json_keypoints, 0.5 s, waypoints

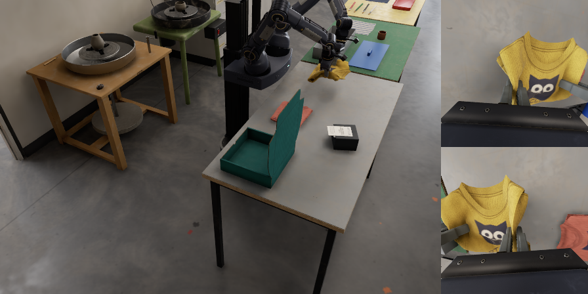R 470 -93 173, 0 28 -96, 2 -96 -28, 8. L 470 44 173, 1 -28 -96, 3 -96 28, 8. Base. Camera 956 -1960 1221, -42 64 -65, 85 52 -4
{"right": {"points": [470.8, -126.8, 288.2, 469.9, -79.6, 177.0, 470.6, -106.4, 169.1]}, "left": {"points": [468.7, 78.5, 287.7, 469.9, 30.8, 176.6, 469.2, 57.8, 168.6]}, "base": [0.0, 0.0, 0.000]}

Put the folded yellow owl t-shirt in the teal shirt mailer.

{"right": {"points": [470.8, -126.3, 314.3, 469.7, -79.2, 203.0, 470.4, -105.9, 195.2]}, "left": {"points": [468.1, 77.6, 314.2, 469.5, 31.2, 202.7, 468.8, 57.5, 195.1]}}
